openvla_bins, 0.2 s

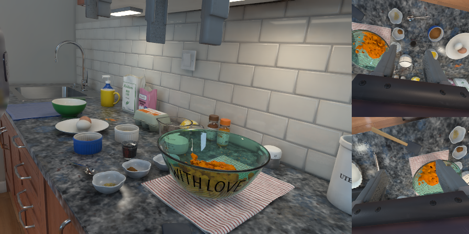R 6 -106 309, -8 97 25, -65 -24 72, 94. L -176 -237 543, -8 96 25, -65 -24 72, 52. Camera 322, 8 -97 -25

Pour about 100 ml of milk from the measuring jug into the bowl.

128 128 128 128 128 128 255 142 137 140 130 136 126 98
